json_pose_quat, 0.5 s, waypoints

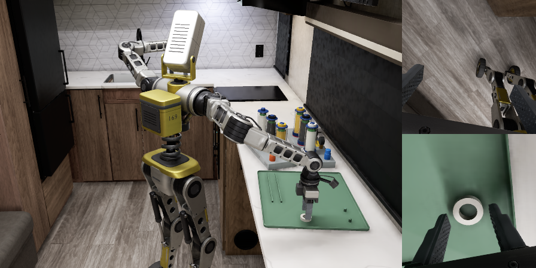R 94 -661 37, 0 0 -100, -72 -69 0, 50. L 359 395 295, 0 0 -100, 0 -100 0, 110. Base. Camera -1020 -1314 862, 62 69 -38, 74 -67 -1
{"right": {"position": [0.094, -0.661, 0.037], "rotation": [0.001, -0.920, 0.393, -0.001], "gripper": 0.050}, "left": {"position": [0.359, 0.395, 0.295], "rotation": [0.000, -1.000, 0.000, 0.000], "gripper": 0.110}, "base": [0.000, 0.000, 0.000]}

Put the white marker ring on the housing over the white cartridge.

{"right": {"position": [0.094, -0.661, 0.019]}}
